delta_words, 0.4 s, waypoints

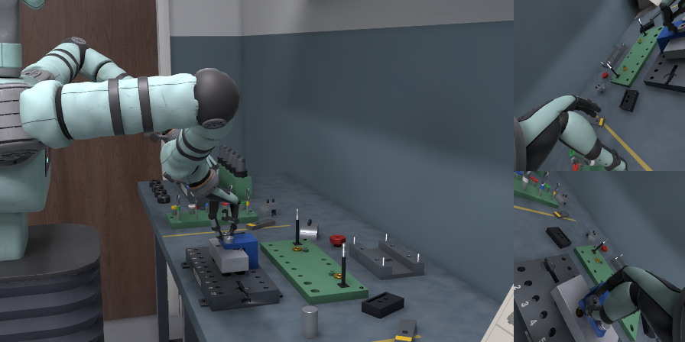R -71 396 1283, 0 100 0, 86 -1 52, 8, tips 13 25 105, 13 55 105, 6 37 53. L -160 345 1578, 1 100 0, -100 1 -1, 79, tips 13 6 104, 20 -85 105, 6 -86 105. Base. Camera 500, 0 20 98, 100 1 0

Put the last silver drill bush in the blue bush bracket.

R down 1 tipaway 0 open 7t500495499i500506500m500500500 L right 0 open 1t500500500i500499500m500501500
